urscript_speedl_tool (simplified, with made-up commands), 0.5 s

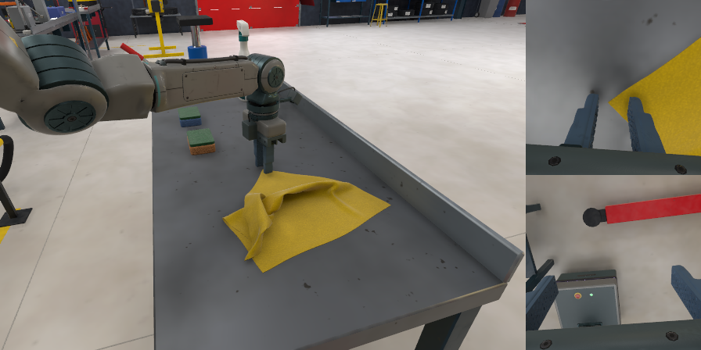R 425 175 -176, 0 100 0, 29 0 -96, 110. L -3 362 645, 0 100 0, 50 0 -86, 28. Camera 1260, -1 52 86, 100 1 0

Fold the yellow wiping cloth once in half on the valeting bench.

right: speedl(in_tool([-0.001, 0.001, 0.000, 0.00, 0.00, 0.00]), a=5)
right: rq_move(0)
left: speedl(in_tool([0.000, 0.000, 0.000, 0.00, 0.00, 0.00]), a=5)
left: rq_move(190)
